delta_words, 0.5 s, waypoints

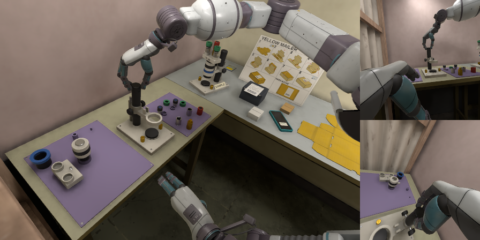R -112 422 665, 1 100 -1, -99 1 -10, 27, tips 21 33 153, 33 81 155, 8 82 154. L 87 605 341, -5 73 68, 78 46 -43, 119, tips 21 14 152, 30 -130 154, 6 -130 154. Base. Camera 636, 8 65 75, 99 -13 0

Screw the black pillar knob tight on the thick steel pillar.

R away 1 cw 47 close 15t501517496i499491498m500491497 L near 1 tipaway 0t500500500i500500500m500500500 B500500500
